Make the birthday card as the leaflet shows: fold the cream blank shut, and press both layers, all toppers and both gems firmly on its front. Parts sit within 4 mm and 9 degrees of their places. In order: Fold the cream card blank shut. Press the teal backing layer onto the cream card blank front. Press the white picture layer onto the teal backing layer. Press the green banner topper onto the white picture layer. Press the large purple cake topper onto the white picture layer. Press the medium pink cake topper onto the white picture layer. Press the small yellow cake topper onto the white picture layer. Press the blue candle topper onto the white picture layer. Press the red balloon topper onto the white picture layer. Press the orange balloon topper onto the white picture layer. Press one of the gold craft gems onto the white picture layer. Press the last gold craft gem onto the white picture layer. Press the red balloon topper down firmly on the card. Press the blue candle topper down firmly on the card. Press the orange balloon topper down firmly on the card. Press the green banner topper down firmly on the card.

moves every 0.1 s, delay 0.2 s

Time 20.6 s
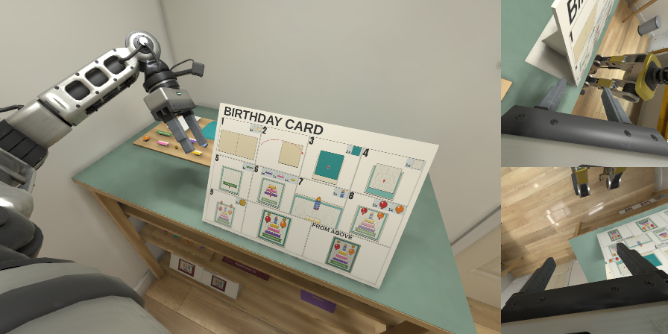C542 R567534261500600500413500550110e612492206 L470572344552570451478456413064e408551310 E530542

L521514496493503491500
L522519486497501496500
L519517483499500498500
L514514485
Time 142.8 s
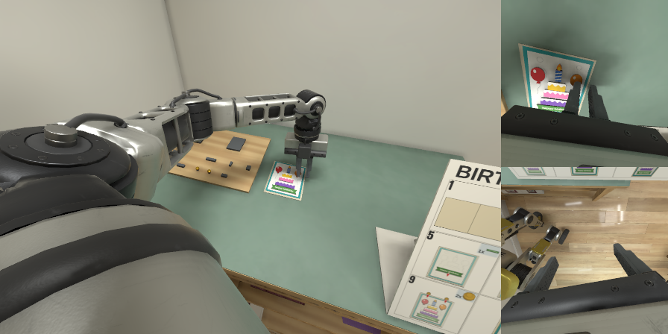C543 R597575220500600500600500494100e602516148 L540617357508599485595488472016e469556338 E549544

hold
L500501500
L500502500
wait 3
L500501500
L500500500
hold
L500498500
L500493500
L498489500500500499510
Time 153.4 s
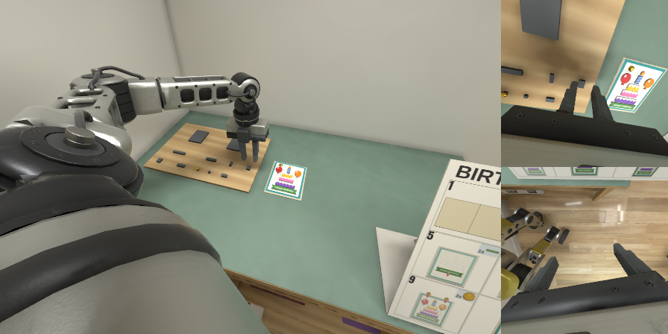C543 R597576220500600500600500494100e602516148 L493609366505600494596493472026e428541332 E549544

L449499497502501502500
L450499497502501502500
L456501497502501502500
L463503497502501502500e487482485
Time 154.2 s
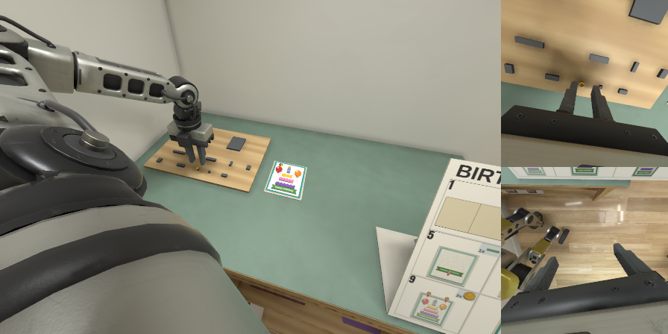C543 R597575220500600500600500494100e602516148 L458610364501600500595499470026e412523319 E549544

L500500500
hold
L500501500
L500505500
L500508500
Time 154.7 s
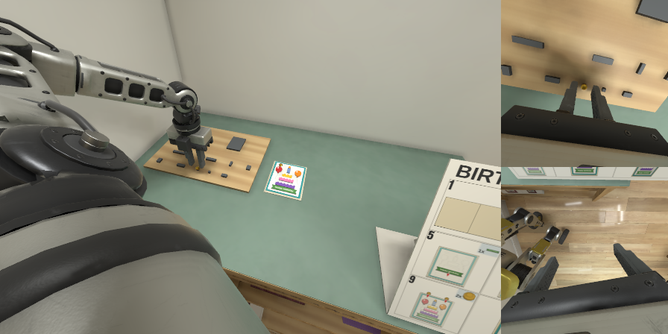C543 R597575220500600500600500494100e602516148 L458612363500600500595500470026e412523319 E549544

L500507500
hold
hold
L500500500500500501482
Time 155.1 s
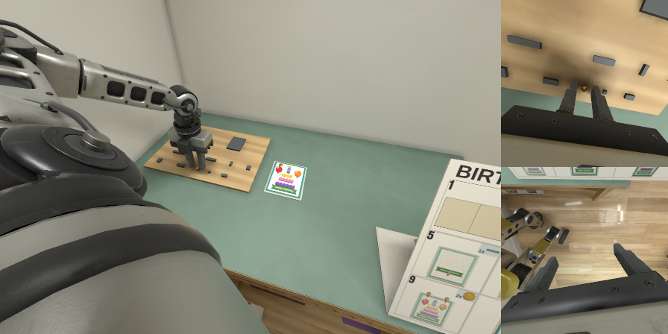C543 R597575220500600500600500494100e602516148 L458615363500600500595500470026e413524320 E549544

hold
hold
hold
L500499500
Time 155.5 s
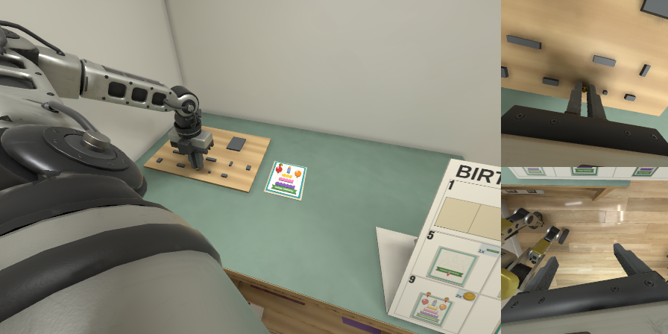C543 R597575220500600500600500494100e602516148 L458615363499600500595500470011e413524320 E549544

L500493500500500500496
L502486500
L512483500
L524485501
L538491502
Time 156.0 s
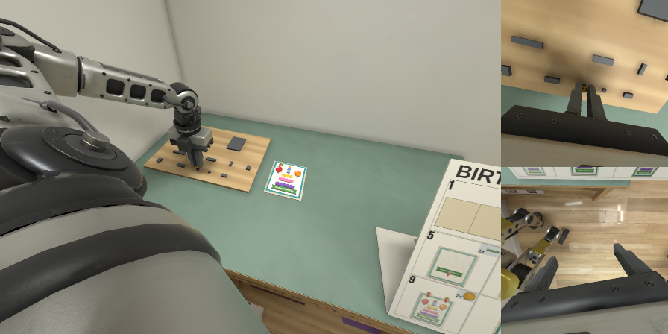C543 R597575220500600500600500494100e602516148 L460610364500600500595500470011e412523320 E549544

L547498502
L552501502
L554501502
L554501502
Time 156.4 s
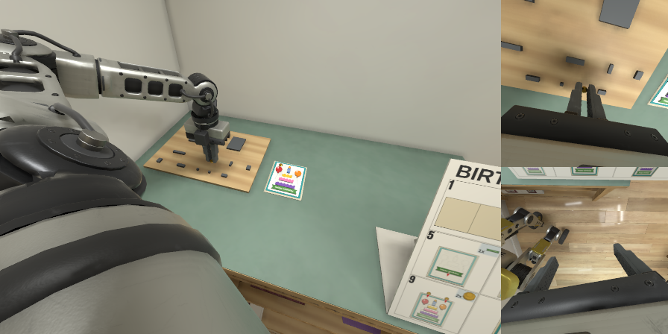C543 R597575220500600500600500494100e602516148 L479608364499600500595501470010e420534327 E549544

L553502502
L553502502e542523516
L554501501
L554500502501500499500
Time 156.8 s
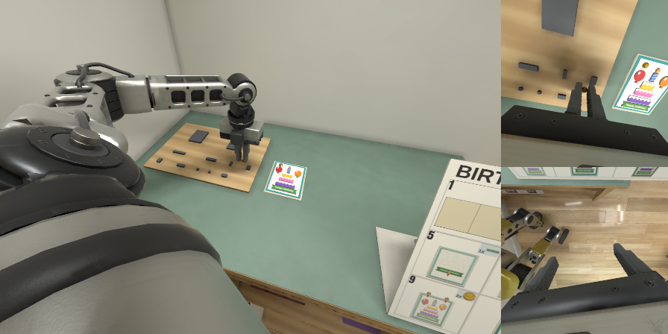C543 R597575220500600500600500494100e602516148 L501609365499600499595501470011e437546335 E549544

L553502502
L553502502
L552502501
L542507501
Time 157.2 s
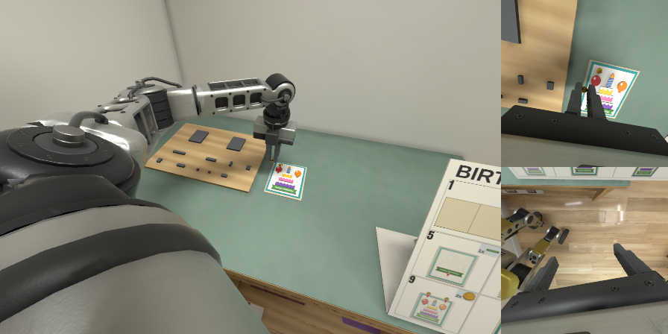C543 R597575220500600500600500494100e602516148 L522609366500600500595500470011e458553339 E549544

L530513501
L515516501
L505515501
L500510501
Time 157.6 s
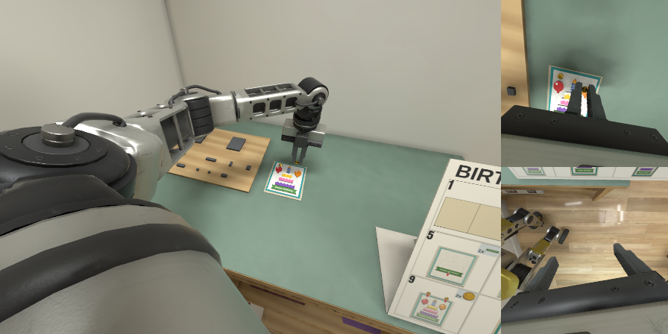C543 R597575220500600500600500494100e602516148 L538613367500600500595500470011e472556338 E549544

L500503500
hold
hold
L499502499
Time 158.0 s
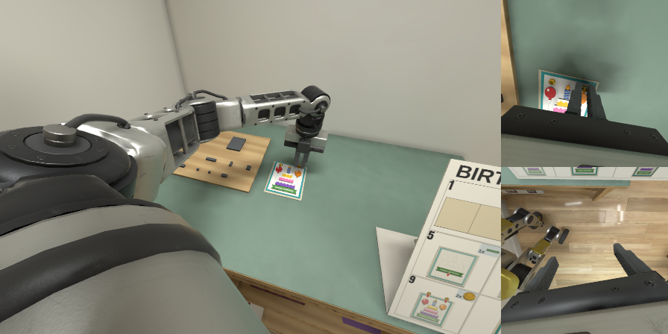C543 R597575220500600500600500494100e602516148 L538616367500600500595500470011e472557338 E549544

L499504499
L499505499
L500504500500499500510
L500503500500500500506
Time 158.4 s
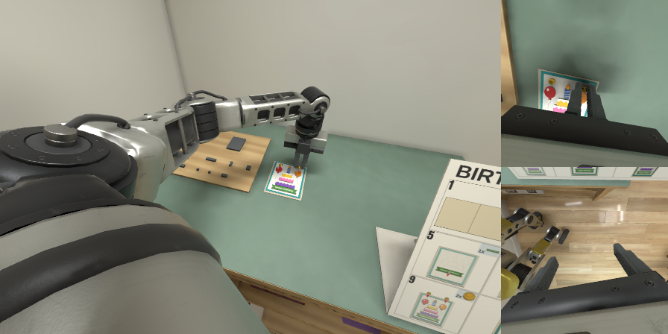C543 R597575220500600500600500494100e602516148 L538617367500600500595500470011e472557338 E549544

L500501500500500500500
hold
L500499500
L500495500
